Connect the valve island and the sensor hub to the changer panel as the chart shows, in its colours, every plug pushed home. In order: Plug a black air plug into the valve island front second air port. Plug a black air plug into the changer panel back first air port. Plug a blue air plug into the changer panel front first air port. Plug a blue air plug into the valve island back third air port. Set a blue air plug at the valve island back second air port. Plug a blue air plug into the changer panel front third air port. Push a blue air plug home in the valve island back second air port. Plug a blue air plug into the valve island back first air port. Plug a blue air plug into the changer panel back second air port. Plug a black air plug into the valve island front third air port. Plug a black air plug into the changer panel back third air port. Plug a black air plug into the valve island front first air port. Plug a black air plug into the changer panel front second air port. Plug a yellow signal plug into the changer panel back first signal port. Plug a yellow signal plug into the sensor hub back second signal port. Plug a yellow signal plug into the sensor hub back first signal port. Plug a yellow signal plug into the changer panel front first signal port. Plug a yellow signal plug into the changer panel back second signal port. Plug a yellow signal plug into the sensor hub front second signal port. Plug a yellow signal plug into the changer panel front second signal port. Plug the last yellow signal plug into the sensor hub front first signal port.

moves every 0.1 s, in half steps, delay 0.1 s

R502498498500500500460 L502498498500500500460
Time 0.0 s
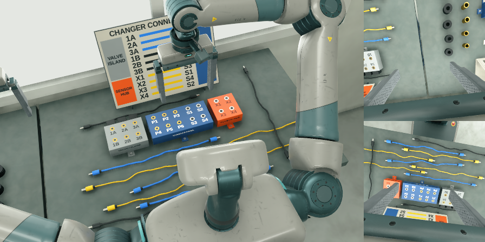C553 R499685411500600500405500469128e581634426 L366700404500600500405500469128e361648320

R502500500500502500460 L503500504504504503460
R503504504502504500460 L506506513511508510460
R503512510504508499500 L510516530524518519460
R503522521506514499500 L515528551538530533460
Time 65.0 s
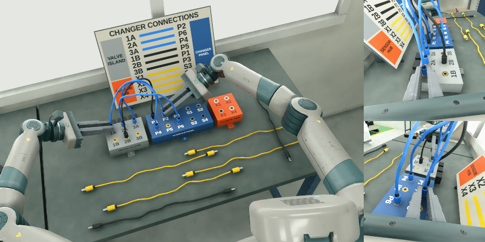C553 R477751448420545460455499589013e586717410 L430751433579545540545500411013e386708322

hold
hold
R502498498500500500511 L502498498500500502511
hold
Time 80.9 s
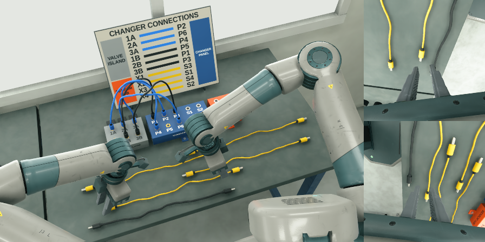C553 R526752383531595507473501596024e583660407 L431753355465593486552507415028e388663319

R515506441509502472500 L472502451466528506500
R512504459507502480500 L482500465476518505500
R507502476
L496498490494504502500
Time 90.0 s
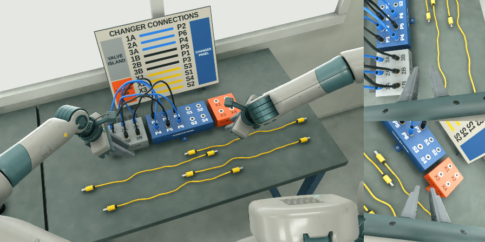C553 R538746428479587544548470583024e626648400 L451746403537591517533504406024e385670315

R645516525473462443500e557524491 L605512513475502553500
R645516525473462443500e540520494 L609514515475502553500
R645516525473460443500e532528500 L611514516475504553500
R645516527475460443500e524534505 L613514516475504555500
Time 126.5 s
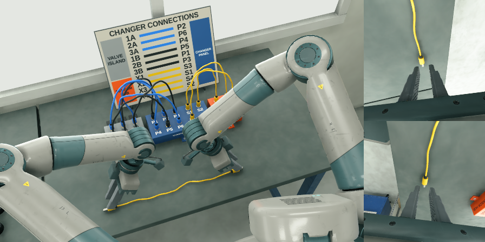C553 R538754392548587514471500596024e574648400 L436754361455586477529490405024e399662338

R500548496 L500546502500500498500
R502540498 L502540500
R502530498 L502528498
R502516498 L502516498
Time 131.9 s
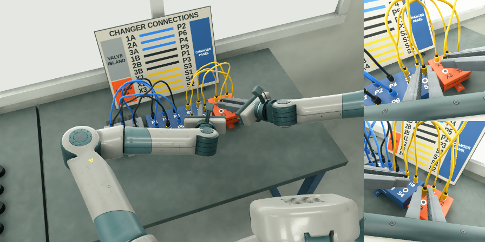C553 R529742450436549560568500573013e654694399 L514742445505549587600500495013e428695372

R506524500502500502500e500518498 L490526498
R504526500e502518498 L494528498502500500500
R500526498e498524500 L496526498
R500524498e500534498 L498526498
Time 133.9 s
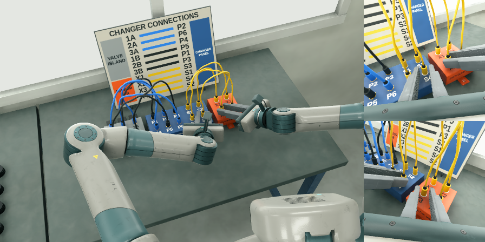C553 R530751450436548560568500573024e656707397 L513752444505547588600500495024e430692373

L500498498
R504494492 L498496492
R515486483 L499490484
R534472466 L496480464e494486496
R557454443 L495466440e490474494
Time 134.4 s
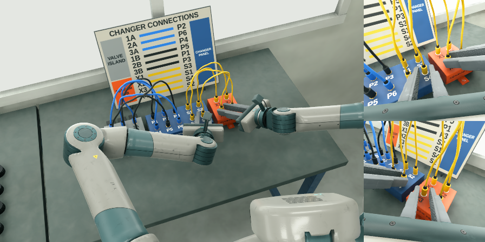C553 R530751449436548560568500573024e657707397 L513751444505547588600500495024e430692373

R582444428496500496500 L494458412494500500500
R600444419489500489500 L493458392484500501500
R595468441481500481500e569424447 L493478396474500503500e487454489
R569508479473500475500e529428481 L494508422464500504500e490460492
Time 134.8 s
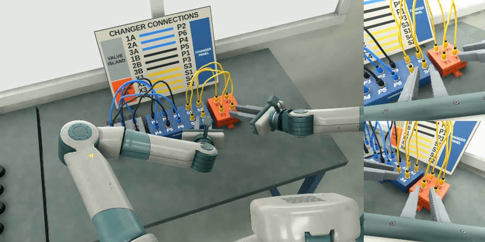C553 R542743440437550560568500573024e668701389 L512746432505550587600500494024e428687371

R538534510473500473526e490442509 L494528452462500502526e496470494
R515542525477500477500 L497532476468500502500
R503530520485500485500 L499522488478500501500
R502514510 L500512492
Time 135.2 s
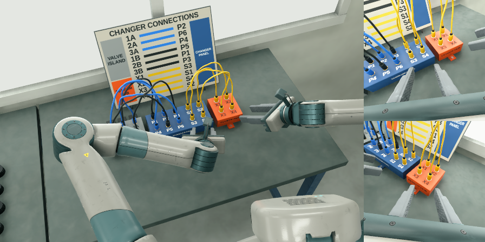C553 R551746439444565552568500573050e670691388 L511748422504565576600500494050e427682370

R502504502496500496500
hold
R498498498
hold
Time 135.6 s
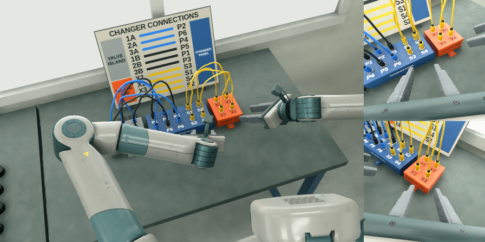C553 R551748440447569549568501573050e669690389 L512750422504569573600500494050e427681370

hold
hold
hold
hold
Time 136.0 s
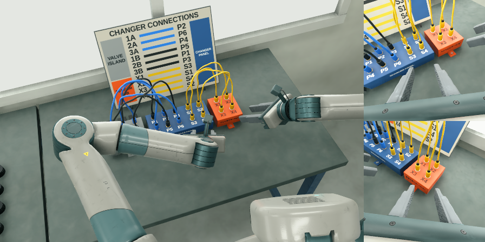C553 R551748440447569549568500573050e669690389 L512750422504569573600500494050e427681370

hold
hold
hold
hold
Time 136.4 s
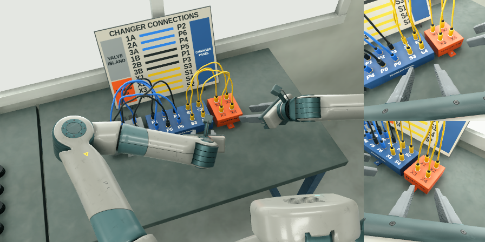C553 R551748440447569549568500573050e669690389 L512750422504569573600500494050e427681370

hold
hold
hold
hold
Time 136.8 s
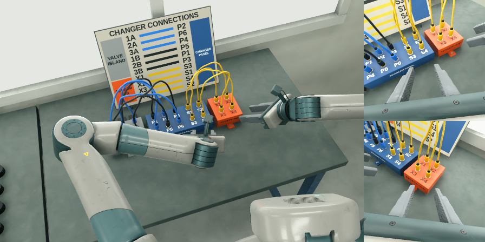C553 R551748440447569549568500573050e669690389 L512750422504569573600500494050e427681370

done
